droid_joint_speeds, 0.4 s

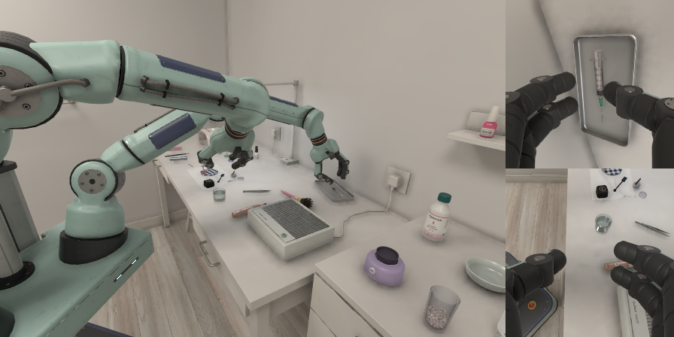R joints -48 52 -2 68 10 85 -27, 389 358 1002, -45 54 -71, 77 64 0, 51, tips 0 -38 176, 15 36 178, -15 36 178. L joints 30 45 -10 51 -19 52 -21, 729 730 839, 42 23 -88, -76 -43 -48, 29, tips 0 26 176, 15 -25 178, -15 -25 178. Torso joints 356. Camera 673 -307 1273, -26 89 -38, 96 28 0

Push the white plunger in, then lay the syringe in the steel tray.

[0.00, 0.00, 0.00, 0.00, 0.00, 0.00, 0.00, 0.67, 0.000, 0.000, 0.000, 0.000, 0.000, 0.000, 0.000, 0.000, 0.000, -0.27, -0.33, -0.24, 0.68, -0.09, -0.63, 0.51, 0.81, 0.000, 0.000, 0.000, 0.000, 0.000, 0.000, 0.000, 0.000, 0.000, 0.000]
